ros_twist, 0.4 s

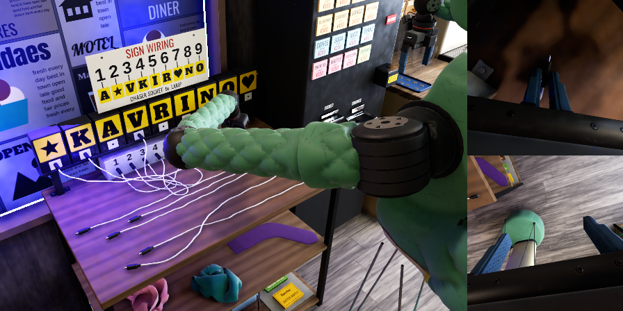R 507 -402 366, 0 0 -100, 0 -100 0, 110. L 951 23 15, 22 -36 -91, -85 -52 0, 13. Base. Camera -305 800 928, 71 -42 -57, -53 -85 -2

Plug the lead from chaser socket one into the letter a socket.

right_twist: {linear: {x: 0.001, y: 0.000, z: -0.001}, angular: {x: 0.00, y: 0.00, z: 0.00}}
right_gripper: {position: 0.110}
left_twist: {linear: {x: -0.008, y: 0.001, z: 0.026}, angular: {x: 0.00, y: 0.00, z: 0.00}}
left_gripper: {position: 0.000}
cmd_vel: {linear: {x: 0.000, y: 0.000}, angular: {z: 0.000}}
